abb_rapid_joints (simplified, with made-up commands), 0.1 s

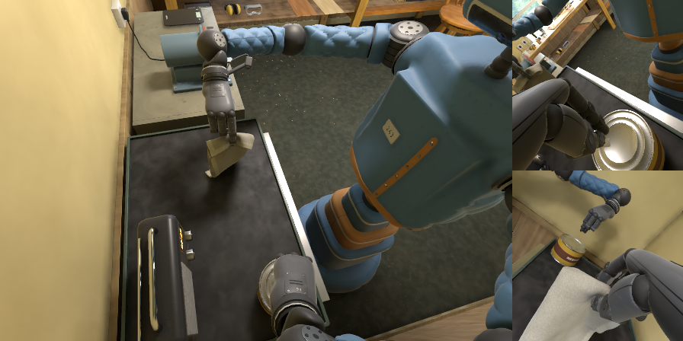R joints 83 32 -62 68 117 -71 -53, 593 -110 182, 3 33 -94, 10 94 33, 0, tips 16 50 121, 26 69 124, 6 45 63, -14 43 56. L joints 90 40 -70 65 117 -100 -79, 538 261 158, 0 1 -100, 34 94 1, 0, tips 13 -41 122, 24 -50 125, 6 -44 69, -13 -41 61. Torso joints 405. Camera 644 303 670, -17 -51 -84, -97 25 4
T_ROB_R: MoveAbsJ [83.4,32.0,-61.7,68.5,116.7,-71.4,-52.7], v10, fine, tool0;
T_ROB_R: g_MoveTo 0.0;
T_ROB_R: Set_thumb [16.1,49.7,120.6];
T_ROB_R: Set_index [25.5,68.8,124.2];
T_ROB_R: Set_middle [5.6,45.2,63.3];
T_ROB_R: Set_ring [-13.5,42.5,56.1];
T_ROB_L: MoveAbsJ [90.0,40.2,-69.6,65.0,116.9,-100.4,-78.7], v10, fine, tool0;
T_ROB_L: g_MoveTo 0.0;
T_ROB_L: Set_thumb [13.4,-41.5,122.0];
T_ROB_L: Set_index [23.7,-49.8,124.7];
T_ROB_L: Set_middle [5.6,-43.8,68.9];
T_ROB_L: Set_ring [-13.3,-41.1,61.4];
Set_torso [404.7];

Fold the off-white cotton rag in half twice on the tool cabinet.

T_ROB_R: MoveAbsJ [81.7,28.6,-61.9,68.0,115.3,-69.3,-53.5], v200, fine, tool0;
T_ROB_R: Set_thumb [19.0,60.3,115.9];
T_ROB_R: Set_index [24.5,54.4,120.0];
T_ROB_R: Set_middle [5.6,45.2,63.2];
T_ROB_R: Set_ring [-13.4,42.6,56.0];
T_ROB_L: Set_thumb [15.4,-43.4,121.4];
T_ROB_L: Set_index [23.7,-48.6,124.4];
T_ROB_L: Set_middle [5.6,-44.0,69.6];
T_ROB_L: Set_ring [-13.3,-41.4,61.8];
